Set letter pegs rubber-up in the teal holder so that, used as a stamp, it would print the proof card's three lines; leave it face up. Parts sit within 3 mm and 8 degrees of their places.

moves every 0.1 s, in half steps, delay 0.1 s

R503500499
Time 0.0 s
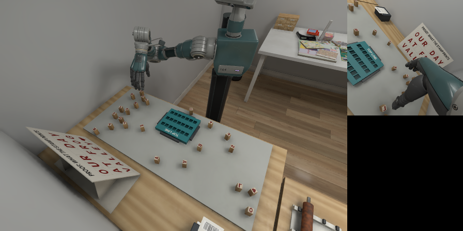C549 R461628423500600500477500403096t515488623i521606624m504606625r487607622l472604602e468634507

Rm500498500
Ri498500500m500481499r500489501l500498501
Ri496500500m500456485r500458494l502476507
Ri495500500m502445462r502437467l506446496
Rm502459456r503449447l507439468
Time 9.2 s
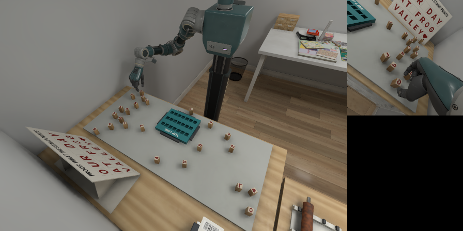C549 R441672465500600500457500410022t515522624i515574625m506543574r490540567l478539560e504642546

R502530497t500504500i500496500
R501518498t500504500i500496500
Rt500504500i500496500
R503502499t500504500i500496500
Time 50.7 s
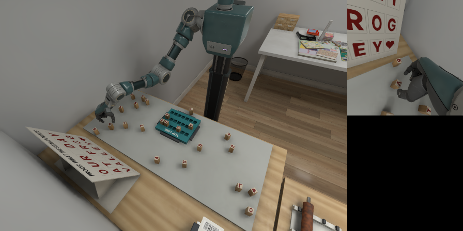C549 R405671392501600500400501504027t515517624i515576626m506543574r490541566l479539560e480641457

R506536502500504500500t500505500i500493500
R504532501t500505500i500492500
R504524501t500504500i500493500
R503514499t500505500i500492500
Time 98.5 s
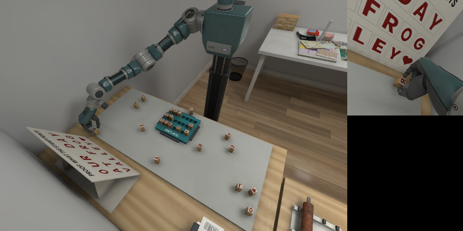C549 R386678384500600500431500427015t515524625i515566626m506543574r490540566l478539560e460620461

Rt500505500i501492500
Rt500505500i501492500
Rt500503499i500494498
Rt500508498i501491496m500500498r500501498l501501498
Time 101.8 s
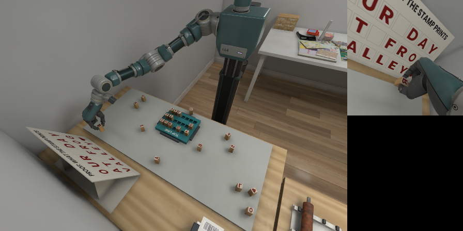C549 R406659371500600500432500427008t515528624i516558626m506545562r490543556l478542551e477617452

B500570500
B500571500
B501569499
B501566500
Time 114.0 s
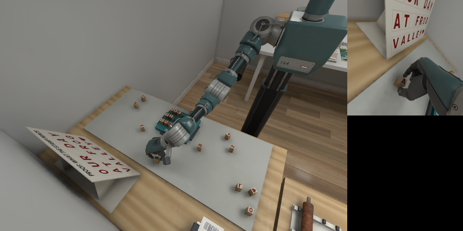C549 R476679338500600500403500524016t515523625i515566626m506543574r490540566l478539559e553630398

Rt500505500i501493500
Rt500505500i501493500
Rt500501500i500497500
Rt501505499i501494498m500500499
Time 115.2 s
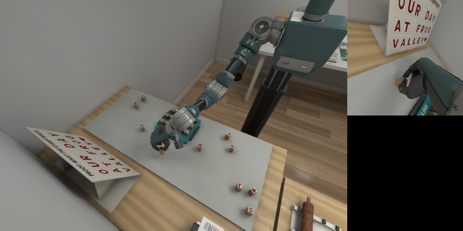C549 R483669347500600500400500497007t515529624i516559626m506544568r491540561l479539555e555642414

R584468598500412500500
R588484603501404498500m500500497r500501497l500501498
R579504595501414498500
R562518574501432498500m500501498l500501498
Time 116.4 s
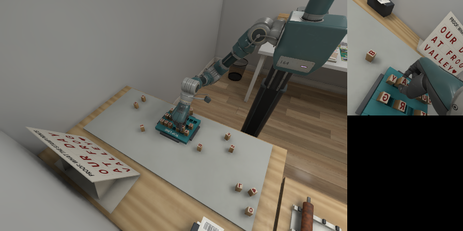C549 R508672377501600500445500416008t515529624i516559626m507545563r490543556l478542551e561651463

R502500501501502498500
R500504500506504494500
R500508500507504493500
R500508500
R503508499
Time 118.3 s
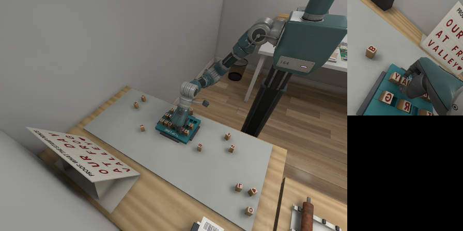C549 R508677377504600503443505418008t515529624i516559626m507545563r490543556l478542551e561651462

Rt500499500i500501500
R502498501i500501500
Rt500498500i500502500
R502496501t500498500i500502500
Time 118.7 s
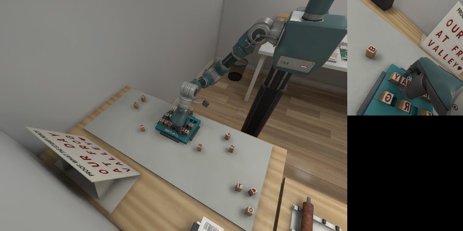C549 R508677377504600504443505418010t515527625i516560626m507545563r490543556l478542551e561651462

R503486499t500495500i499506500m500500501r500499501l500500501
R503474499t500491500i499512500m500499505r500498504l500499504
R504458501t500490500i499514500m500499504r500499503l500499503
R507450497t500494500m500499507r500498506l501498505
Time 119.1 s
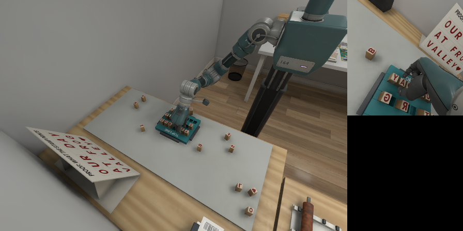C549 R508674377504600504443505418021t515520625i515569626m507544566r490542558l478541553e560651462

R516454479t500499500m500500506r500499504l501500503
R530466458500498500500m500500506r500500504l500500503
R552480424500496500500t500501500r500500502l500500502
R568492399499496502500r500499503e510516418
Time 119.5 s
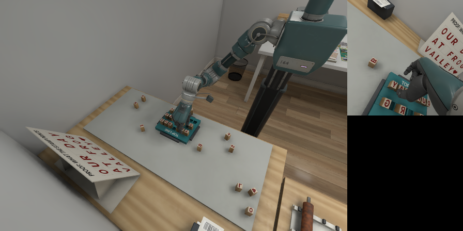C549 R512666371504600503444505417028t515517625i515577626m507543573r490541563l478540557e557650458

R579498380499496502500r500500502l501500501
R586498372499494502500r500500502l501500501
R587498371498494503500
R587498371496496502500
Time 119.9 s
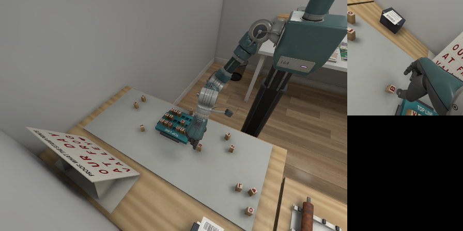C549 R528665346503600503447504415027t515517625i515577626m507543574r490541566l479540559e560652439

R586498372496496502500l500499501
R587498371497494501500e524480398
R587498371497494501500e500462405
R587500371496494502500e475440410
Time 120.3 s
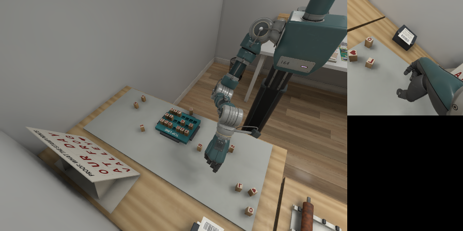C549 R545665319502600502450503413027t515517625i515577626m507543574r490540566l479539560e566651417

R583504373e482432407
R580506378497496501500e517442401
R573514392497496501500e545458410
R561520411
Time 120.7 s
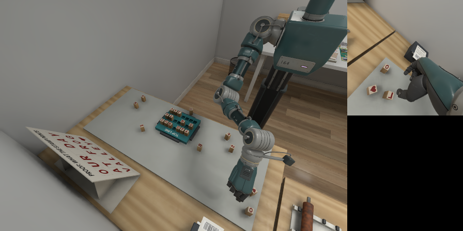C549 R561666292501600501453501412027t515517625i515577626m507543574r490540566l479539560e565639397

R539522444497498501500
R520518473
hold
R503502499
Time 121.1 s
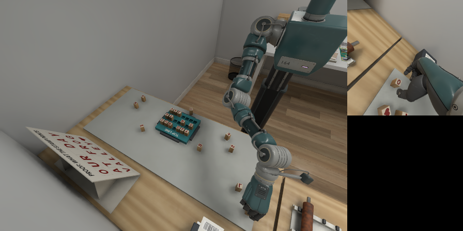C549 R568671282500600501454501411027t515517625i515577626m507543574r490540566l479539560e572634386

R502500501
hold
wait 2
R503512499t500506500i500493500
R503524499500498500500
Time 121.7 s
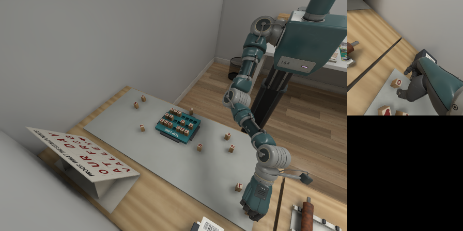C549 R568671282500600500454500411027t515517625i515577626m507543574r490540566l479539560e573634386

R503534499i500493500
R501534498t500505500i500492500
R503526499t500505500i500493500
R503514502t500505500i500492500
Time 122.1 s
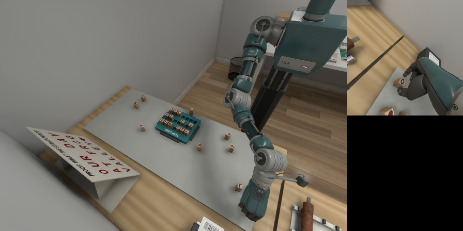C549 R568677281500600500455500411017t515524625i515568626m507543574r490540566l479539560e574635386

R503504502t500505500i501492500
Rt500505500i501492500
Rt500501500i501496499
Rt500505498i501493497r500500499l500500499
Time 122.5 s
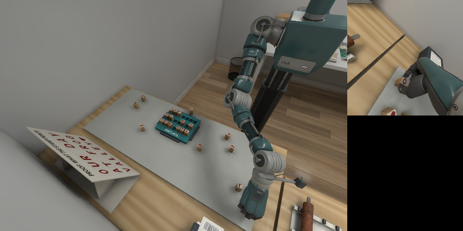C549 R568679281500600500455500411008t515528625i516560627m507544574r490540566l479539560e574635387

Rt501510497i502489496m500500497r500500497l501500498
R502498501t501514496i502488496l501500497
R499484509m500500497r500500497
R494466520i501488496m500500497r500500497l501500497
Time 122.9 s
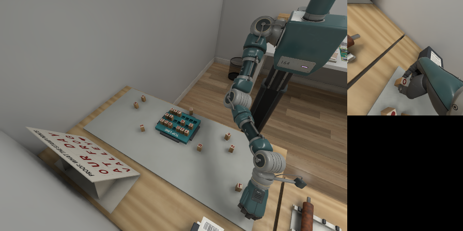C549 R568679281500600500455500411008t515528624i516559626m507544572r490540564l479539558e574635387

R478444548m500500497r500500497
R463428579500502500500m500500497r500500497l501501498
R445426610500504500500m500500497r500500497l500500498e424516579
R439438630502504501500e416512596
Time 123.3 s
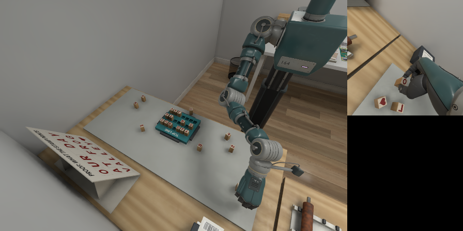C549 R564669290500600499454500411007t515529624i516559626m507544568r490540561l480539555e568638394

R432460640503504499500t502512497m500500497r500501497l500500498
R431482641503504499500
R431494641503504499500
R433498643503504499500t501513497m500501498r499501499l500501499
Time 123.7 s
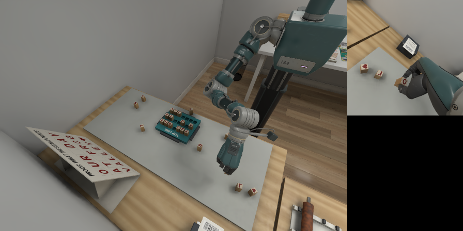C549 R550660317500600499451499413007t515529624i516559626m507544565r490541557l479539552e553642416

R431500641501504498500
R431500641500504500500
R431500641502504501500t501512497r500502499l500501499
R432498640503504499500
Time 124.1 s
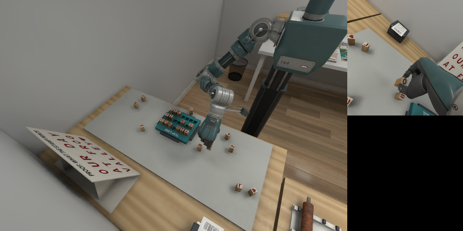C549 R535660347500600499449499414008t515529624i516559626m507545563r490542557l479540551e545641446

R433500638501504498500
R436500630500504500500
R447500611502504501500
R459500585502504501500
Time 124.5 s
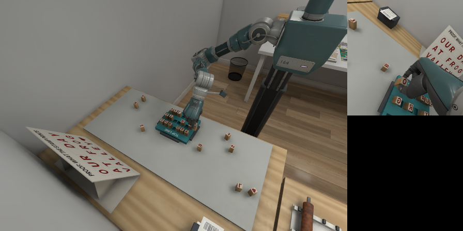C549 R521660375500600499446499416008t515529624i516559626m507545563r490543556l478541551e543628477

R475516553
R490532527
R498544511
R501548503
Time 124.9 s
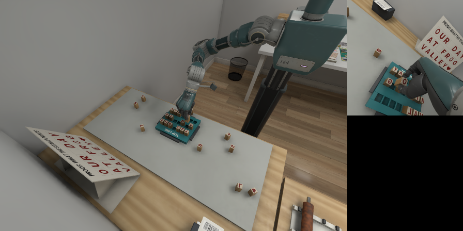C549 R515663388500600500445500417008t515529624i516559626m507545563r490543556l478541551e546622489

R503542499
R503530499
R503516499
hold
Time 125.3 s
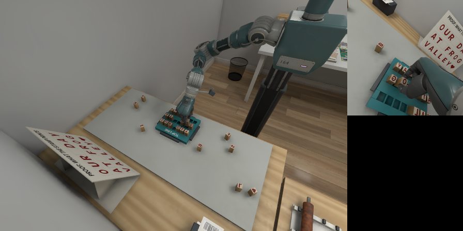C549 R515671388500600500445500417008t515529624i516559626m507545563r490543556l478541551e548625489

hold
hold
R503500499501500498500
R499500497504500493500
R498504496506500494500
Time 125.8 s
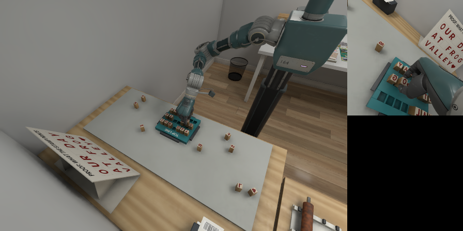C549 R515672388500600500445500417008t515529624i516559626m507545563r490543556l478541551e548626489

R499506497
R503508499
R504508501
R504510501
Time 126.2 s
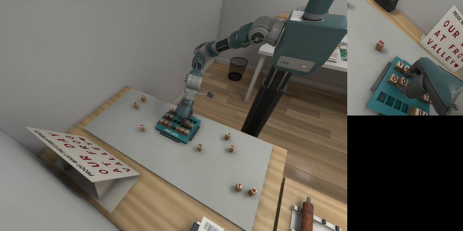C549 R514674388503600503445504417008t515529624i516559626m507545563r490543556l478541551e547625487

R502510501
R502510501
R502508501
R503506499
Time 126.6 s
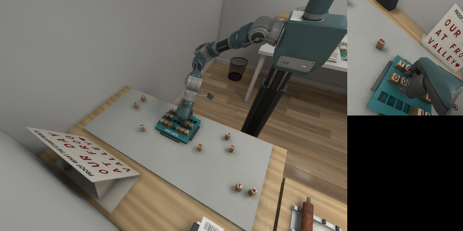C549 R514676388503600503445504417008t515529624i516559626m507545563r490543556l478541551e548626487

R503502499
hold
hold
Rt501506498i501494498
R502498501t501500500i500499500
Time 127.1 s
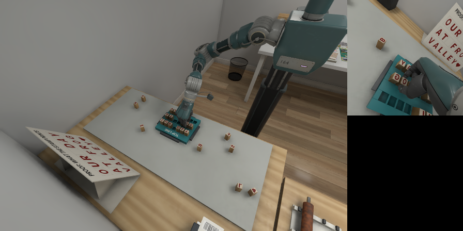C549 R514677388503600503445504417008t515529624i516559626m507545563r490543556l478541551e548627487

Rt500499500i500501500
Rt500499500i500502500
Rt500498500i500502500
R504496501t500498500i500503500
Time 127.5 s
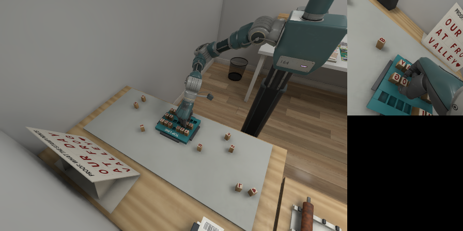C549 R514677388503600503445504417011t516527625i516561626m507545563r490543556l478541551e548627487

R504486501t499493500i499510500m500498503r500498504l500499501
R503476499t499488500i499515500m500498505r500499503l500498505
R503462499t500491500m499499507r500498507l500499504
R505452496t500497499i500506499m499500506r500500504l501499506
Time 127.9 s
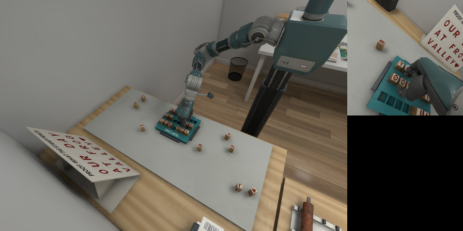C549 R514674388503600503445504417025t515518625i515573626m507543567r490542559l478539554e547626487

R516454482500496500500m500501506r500500504
R529466464500490500500t500501500r500500502l501500504
R551482433500480500500r500500502l500500502
R570494407500474500500
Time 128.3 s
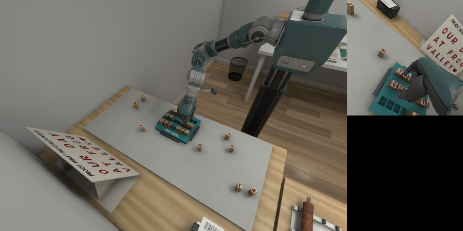C549 R518666383503600503449504414028t515517624i515576625m507544574r490541564l479539559e544624484

R583498387497470501500r500499501
R589500379497468501500r500499501
R592498378497466501500
R592498378497466501500
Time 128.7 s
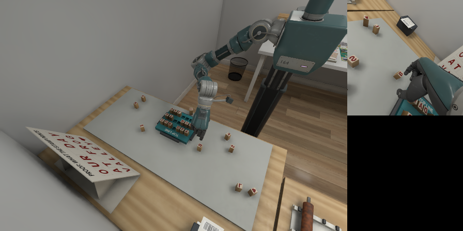C549 R535666359502600503469503405028t515517624i515576625m507544574r490540565l478539559e542633465

R591498380497466501500
R589498379497466501500
R590498377496466502500
R592500378496466502500
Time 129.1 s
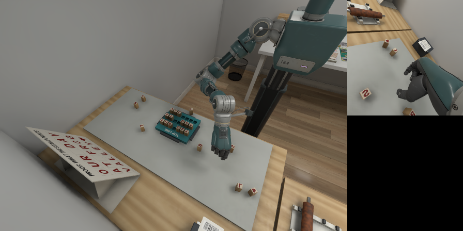C549 R553665333501600502493502400028t515517624i515576625m507544574r490540565l478539559e545640438

R591502380497466501500
R586506384497468501500
R574514398497472501500
R561522418496478499500
